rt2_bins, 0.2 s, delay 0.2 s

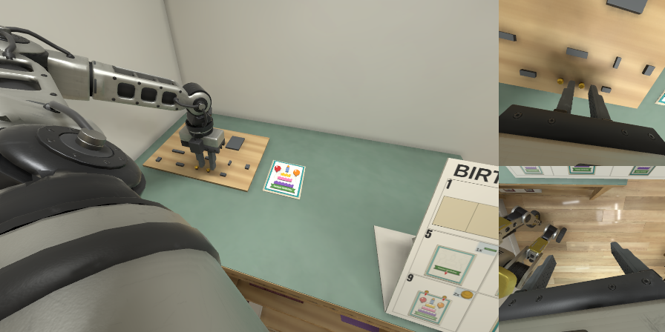R 319 -271 1037, 0 0 -100, 71 -71 0, 100. L 301 494 891, 0 0 -100, 52 -86 0, 26. Base. Head 49 44. Camera 94 62 1324, 47 55 -69, 75 -66 0

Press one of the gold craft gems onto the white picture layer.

0 128 128 128 128 128 128 24 128 128 123 128 128 128 196 128 128 128 128 128
